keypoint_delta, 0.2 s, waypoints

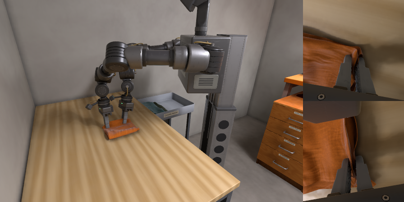R -164 502 877, -13 96 -27, -52 16 84, 10. L -253 504 830, 7 99 -15, -48 16 86, 9. Base. Camera 1320, 0 39 92, 100 0 0

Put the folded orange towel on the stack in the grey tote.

R500503498499501504504500496 L499503497505499495500501504 B500500500
